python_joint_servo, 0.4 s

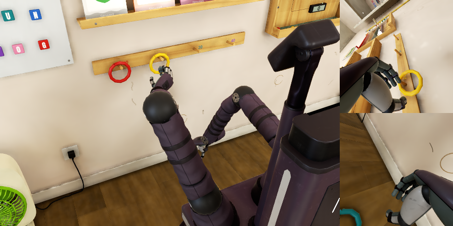R joints -6 70 -9 94 -18 -17 -16, 651 -121 162, 3 -5 -100, 84 54 -1, 34, tips 15 18 139, 21 66 140, 4 66 140, -12 67 136, -27 70 121. L joints -5 14 7 126 -33 -49 -73, 693 102 743, 100 1 -5, -2 96 -28, 34, tips 15 -18 140, 21 -67 141, 4 -66 141, -12 -67 136, -27 -69 121. Torso joints 52. Camera -479 554 1442, 74 -33 -59, -41 -91 -1
right.servo_j([-0.103, 1.228, -0.151, 1.638, -0.311, -0.293, -0.278])
right.gripper.move(0.034)
right.move_thumb(0.015, 0.018, 0.139)
right.move_index(0.021, 0.066, 0.140)
right.move_middle(0.004, 0.066, 0.140)
right.move_ring(-0.012, 0.067, 0.136)
right.move_little(-0.027, 0.070, 0.121)
left.servo_j([-0.093, 0.236, 0.114, 2.195, -0.568, -0.851, -1.266])
left.gripper.move(0.034)
left.move_thumb(0.015, -0.018, 0.140)
left.move_index(0.021, -0.067, 0.141)
left.move_middle(0.004, -0.066, 0.141)
left.move_ring(-0.012, -0.067, 0.136)
left.move_little(-0.027, -0.069, 0.121)
torso.move(0.052)

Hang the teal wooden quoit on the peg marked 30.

right.servo_j([-0.083, 1.464, -0.160, 1.557, -0.187, -0.463, -0.279])
right.move_thumb(0.015, 0.017, 0.139)
left.move_middle(0.004, -0.067, 0.140)
left.move_little(-0.027, -0.070, 0.121)
